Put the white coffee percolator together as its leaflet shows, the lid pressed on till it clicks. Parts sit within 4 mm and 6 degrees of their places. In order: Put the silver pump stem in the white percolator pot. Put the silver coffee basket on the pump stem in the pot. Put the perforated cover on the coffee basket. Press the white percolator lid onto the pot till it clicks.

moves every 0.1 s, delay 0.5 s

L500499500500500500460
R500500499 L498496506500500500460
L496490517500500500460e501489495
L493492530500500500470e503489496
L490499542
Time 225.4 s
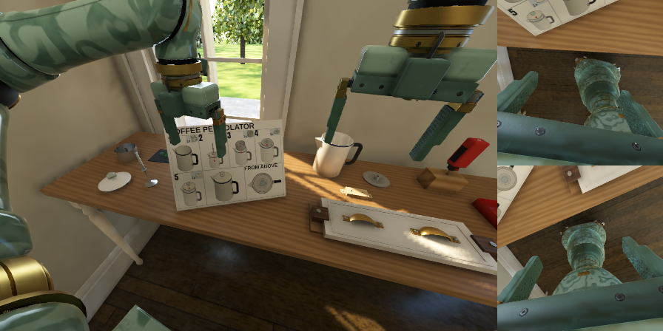C539 R547538305501600500592499460110e593495251 L470550326500600501592500461110e403513310

L490506543
L492508535
L495505520
L498502507
R500499499
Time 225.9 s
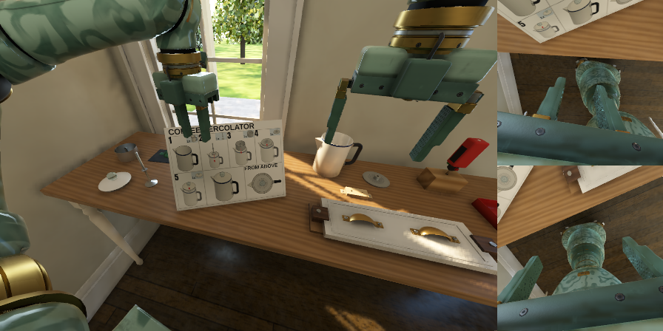C539 R547538305501600500592499460110e593495251 L468548336500600500592500461040e403510309

hold
hold
B501502500
B503507502
B506514504
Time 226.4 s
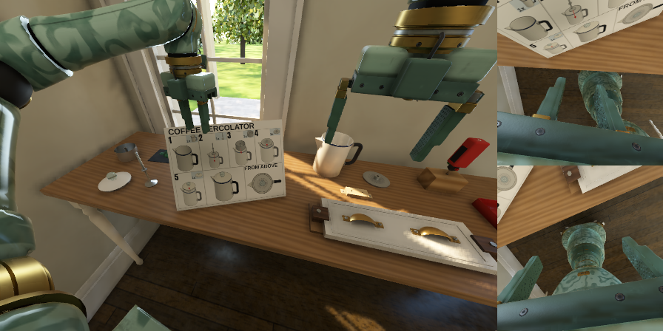C539 R547538305501600500592499460110e593495251 L465550348500600500592500461040e406513312

B509522505
B512529506
L498500501 B515535508
B517540510
B519546511
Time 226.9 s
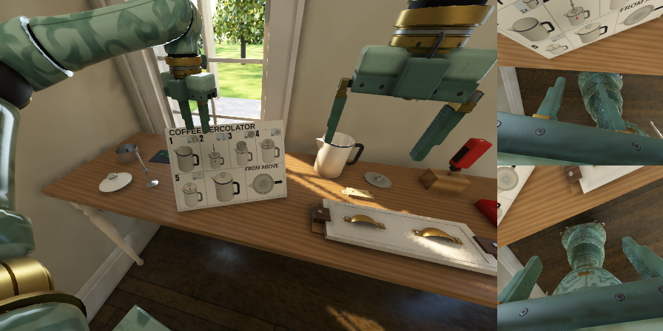C539 R547538305501600500592499460110e593495251 L465550348500600501592501461040e406513312

B521551512
B523555513
B524558513
B525561514
B526562514
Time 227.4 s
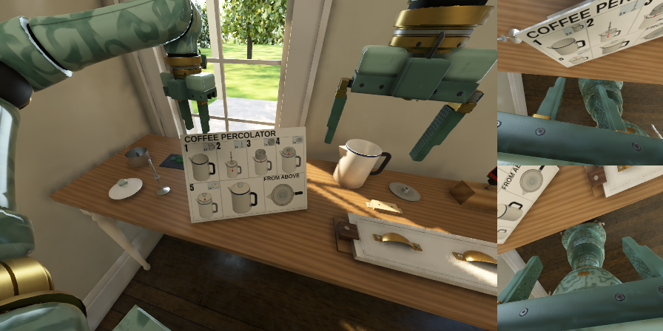C539 R547538305501600500592499460110e594495249 L465550348500600501592500461040e408513310

B526561514
B525561514
B525560514
B524557514
B523555513
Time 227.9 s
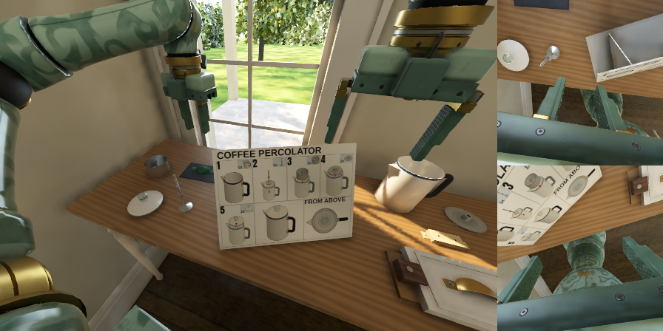C539 R547538305501600500592499460110e595495248 L465550348500600500592500461040e409513310

B521551512
B519545511
B517540509
B514534508
B512528507
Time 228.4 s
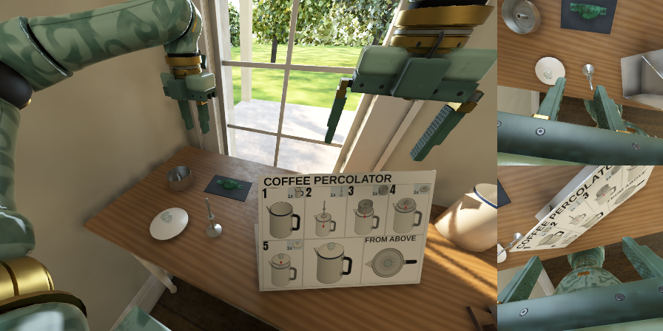C539 R547538305501600499592499460110e595495248 L465550348500600500592500461040e409513310

B509521505
B506514503
hold
hold
hold
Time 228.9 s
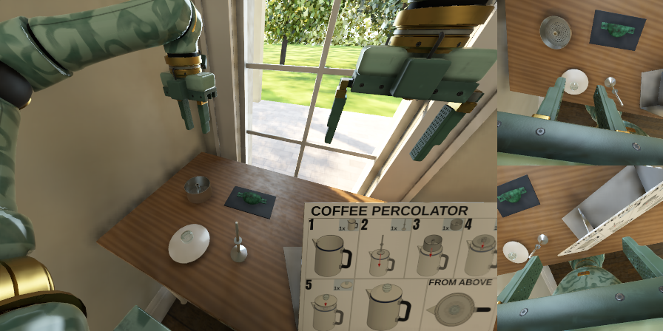C539 R547538305501600499592499460110e594495249 L465550348500600500592500461040e407513311

hold
hold
hold
hold
R489507498500500500460 L498513501
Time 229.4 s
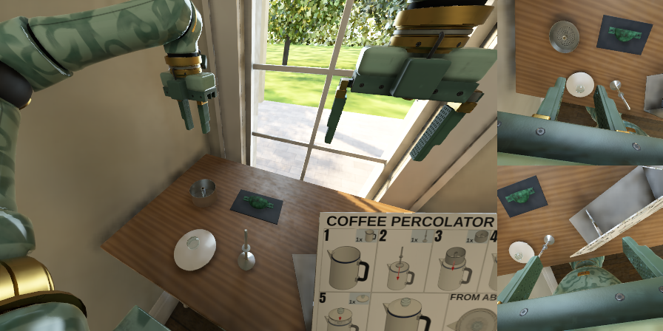C539 R547538305501600500592499460110e592495251 L465550348500600500592500461040e405513312

R476516497500500500460 L495528504
R465523497500500500460 L492540507
R460526496500500500470 L492546507
R458528495 L492549506
R457529494 L491550507
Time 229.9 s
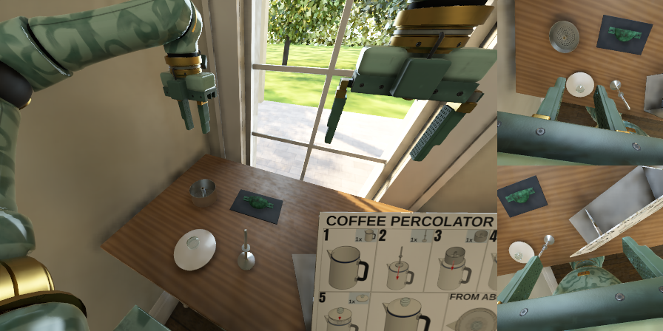C539 R546538305501600500592499460109e593495251 L465551348500600501592500461040e405513312

R457529495501500501500 L491549507
R457530495 L491549507
R459530495 L492549507500500499500
R460532496500500501500 L492547507
R464535496 L494538505
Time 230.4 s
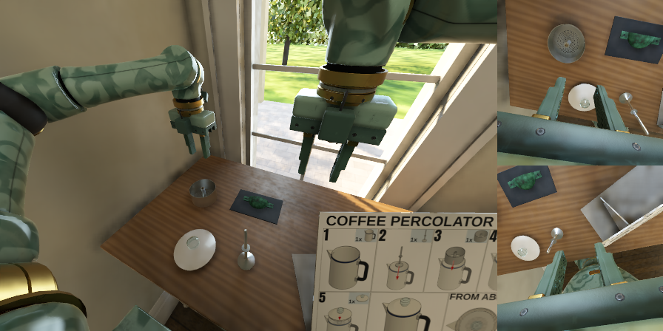C539 R526552303501600499592498460040e586500260 L461574352499600500592501461040e401525314

R470537497 L496527504
R481533498 L498514502
R491527498
R497515499
hold
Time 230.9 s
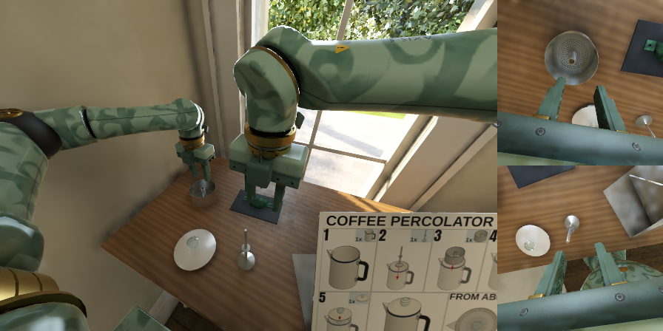C539 R504569300501600500592499460040e572509270 L456601356500600499592500461040e399537314

hold
hold
hold
R502512500
R502525500
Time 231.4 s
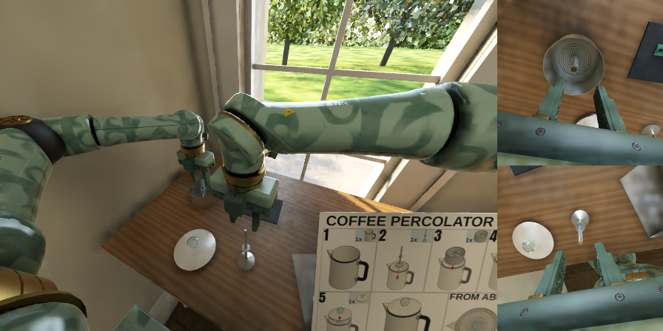C539 R497582300500600500592500460040e565518276 L455606357500600500592500461040e399540314

R502532501
R501532500
R501527500
R500519499
R500509500
hold
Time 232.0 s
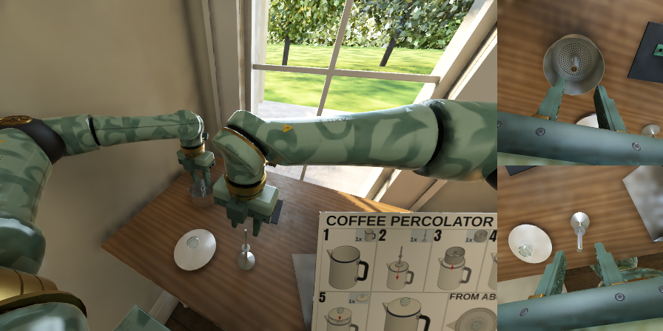C539 R498589300500600500592500461040e565521277 L455606357500600500592500461040e399540314

R500500499
R500500499500500500460
hold
hold
hold
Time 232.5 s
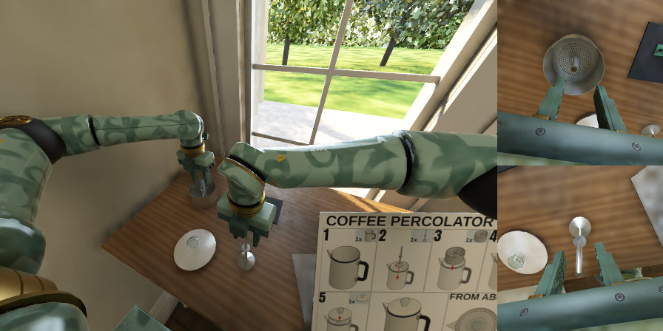C539 R498600300500600500592500461040e565528278 L455606357500600500592500461040e399540314

hold
hold
hold
R500499499
hold
R500498499
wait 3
L497512503
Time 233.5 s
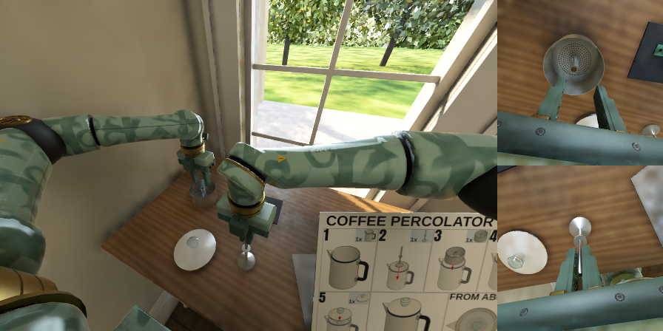C539 R498600300500600500592500461007e565528278 L455606357500600500592500461040e399540314

L495525506
L495532505
L496532504
L498526501
L500519500
L500510499
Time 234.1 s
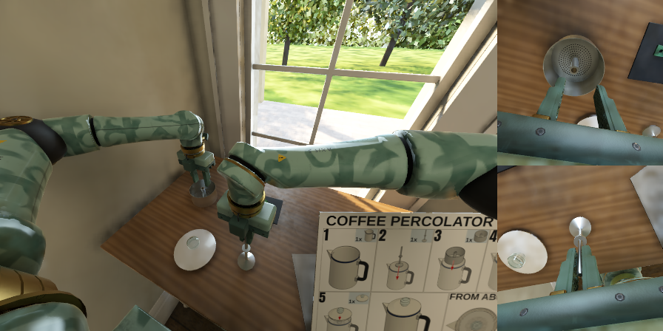C539 R498600300500600500592500461007e565528278 L455608357500600500592500461040e399541315

hold
hold
hold
L500499500500500500460
hold
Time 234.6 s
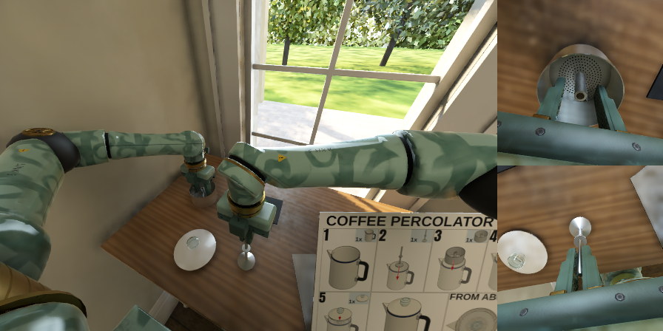C539 R498600300500600500592500461007e565528278 L453623359500600500592500461040e401547316

hold
hold
hold
hold
hold
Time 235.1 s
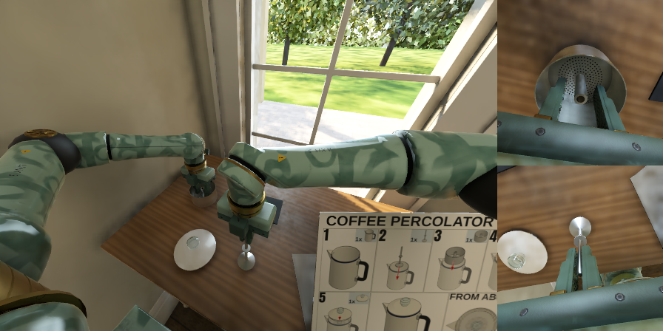C539 R498600300500600500592500461007e565528278 L453624359500600500592500461022e401547316

hold
R501486499 L500487499
R503471498e505486496 L500472499e496486498
R507459496 L502459498
R511454494 L503454496
R514451493 L505451495
R515451492 L506450494
R515451492 L508450492
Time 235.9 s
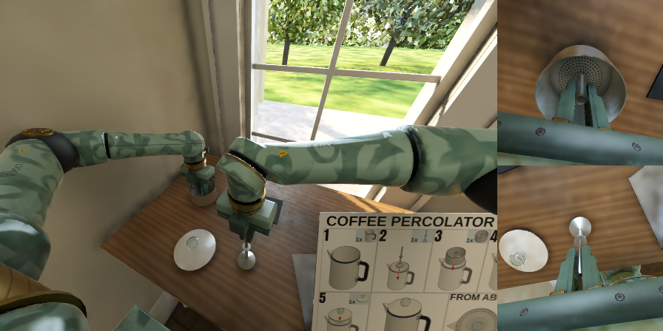C539 R498596299500600500592500461007e565526278 L453620359500600500592500461013e400547315

R516451492 L509450490
R517451492 L509451490
R517451492 L510451490
R517451491500500500500 L510451489
R517451491 L510451489
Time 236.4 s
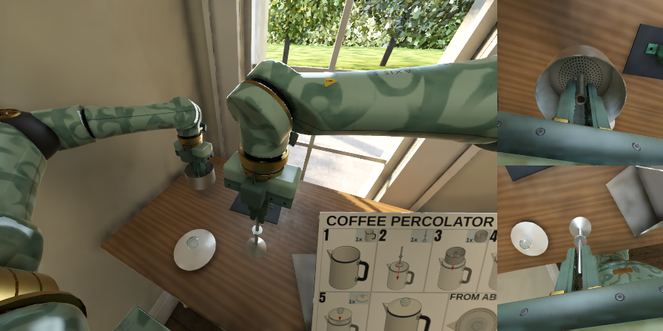C539 R505571297500600500592500460007e572512272 L456595357500600500592500461013e398537314

R516452492 L510452490500500501500
R515454492 L509454490
R513462494 L508462492
R509473495 L506473494
R504486497500500500500 L503486497
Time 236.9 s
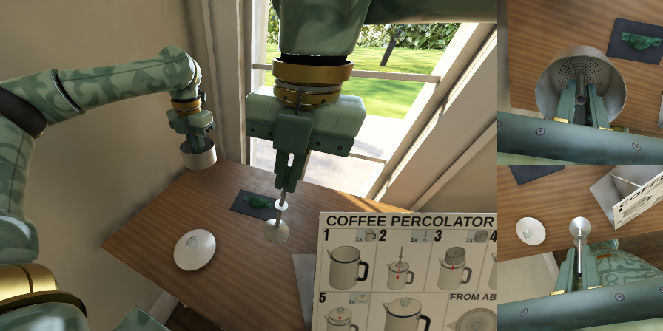C539 R514545293500600500592500460007e578498261 L461569352501600500592500461013e400526313

R501495499 L501495499
R500499500
hold
hold
B500497500
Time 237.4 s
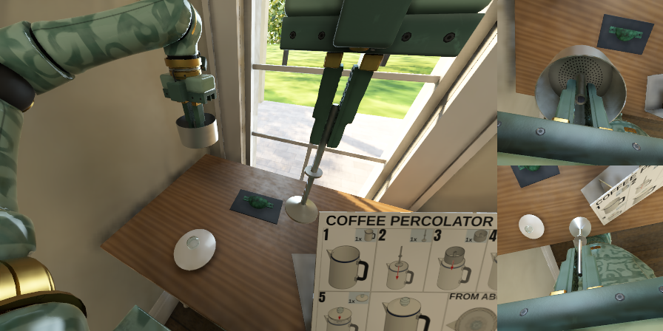C539 R520525290500600500592500460007e579487251 L465550348500600500592500461013e405514312

B501491500
B502484500
B502476500
B502470500
B503464499
B503458499
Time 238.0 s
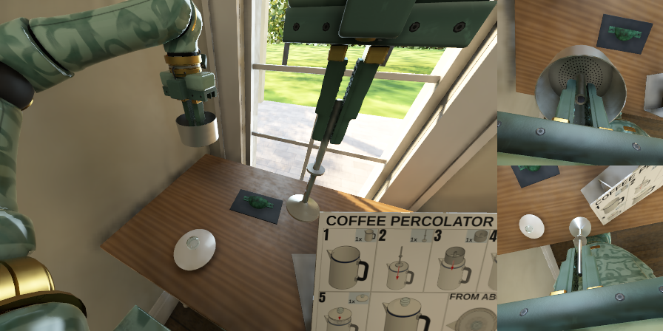C539 R521525290500600500592500460007e580487250 L465550348500600500592500461013e406513312

B503452500
B504448500
B505443499
B505439499
B505435499
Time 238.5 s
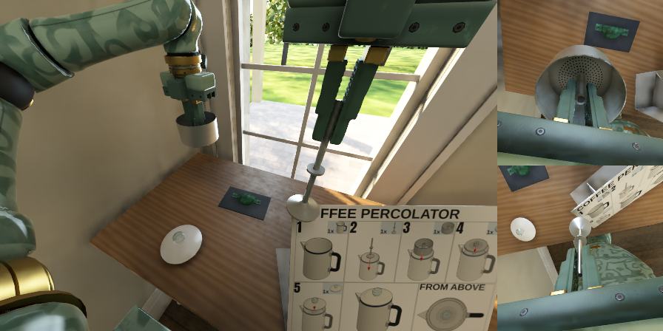C539 R521525290500600500592500460007e580487251 L465550348500600500592500461013e406513312

B505433499
B505431499
B505430499
B505429500
L500499499 B506430500
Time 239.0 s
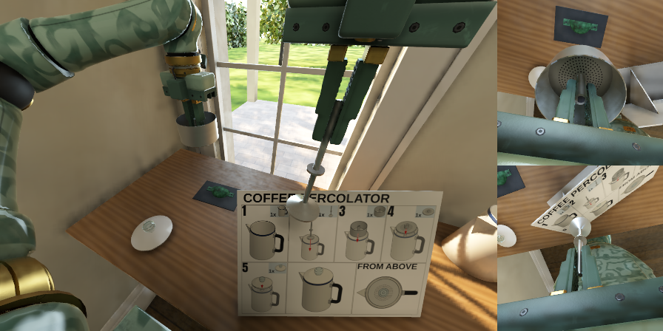C539 R521525290500600500592500460007e580487250 L465550348500600500592500461013e406513312

B506431499
B505433499
B505434499
B505438499
B504441499
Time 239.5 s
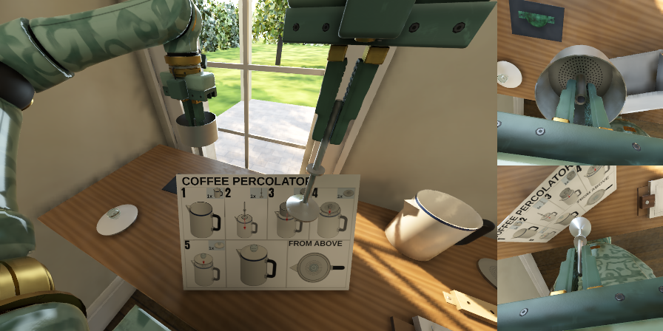C539 R521525290500600500592500460007e579487250 L465550348500600500592500461013e406513312

B504446500
B504451500
B503455499
B503461499
B503468500
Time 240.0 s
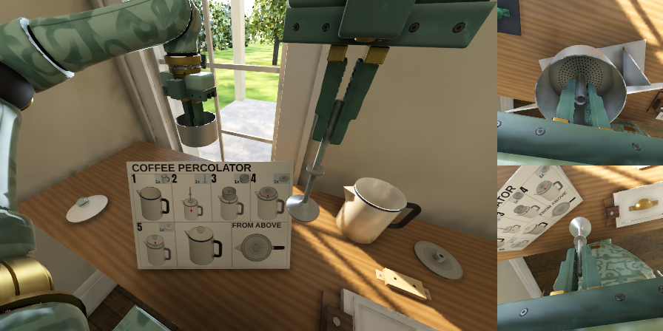C539 R521525290500600500592500460007e579487251 L465550348500600500592500461013e405513312

B502474500
B501481500
B501488500
B501494500
hold
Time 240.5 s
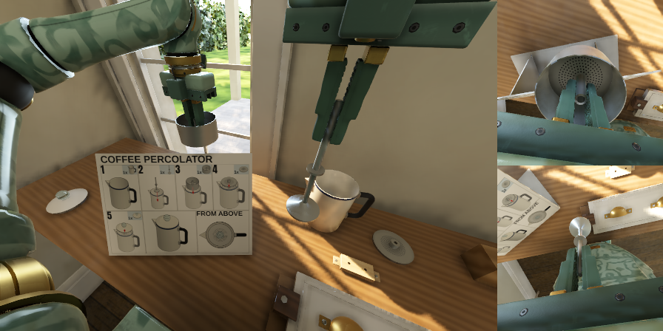C539 R520525290500600500592500460007e579487251 L465550348500600500592501461013e405513312

hold
hold
hold
hold
hold
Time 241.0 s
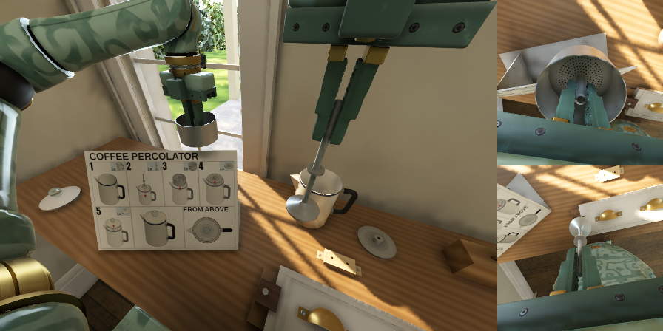C539 R520525290500600500592500460007e579487251 L465550348500600500592501461013e405513312

hold
R507504509500506500500
R514510520500513500500
R520515529500515500500
R524518534500515500500
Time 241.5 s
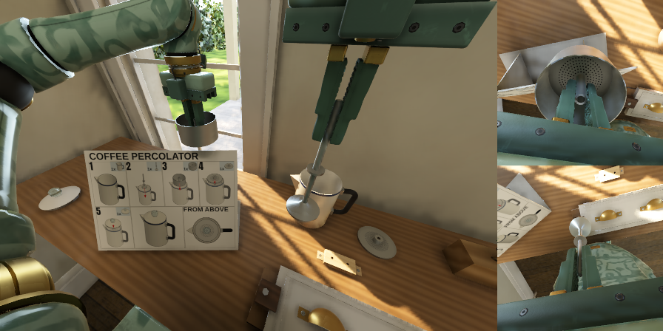C539 R521525290500600500592500460007e579487251 L465550348500600500592500461013e405513312

R526519536500515500500
R526520537500515500500
R526519537501515500500
R526519537501516500500
R525519536501515499500
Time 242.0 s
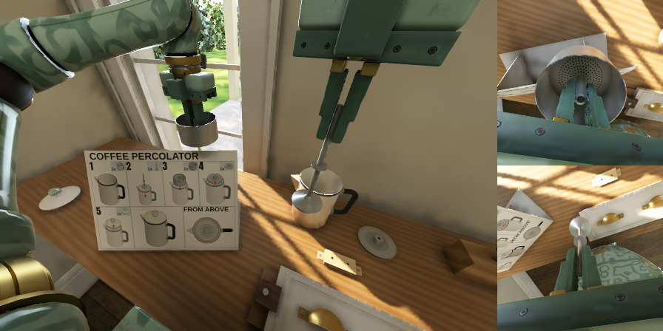C539 R526529297500600500585500447007e581489253 L465550348500600500592500461013e405513312

R525520537500515499500
R525519536500515500500
R524518534501515500500
R520514528501515499500
R513510520501514499500
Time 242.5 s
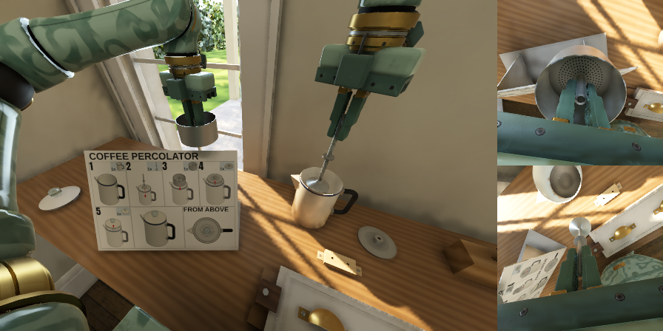C539 R540539318499600499566500425007e582497260 L465550348500600500592500461013e405513312

R506505510501509500500
R502501503
hold
hold
R499512502
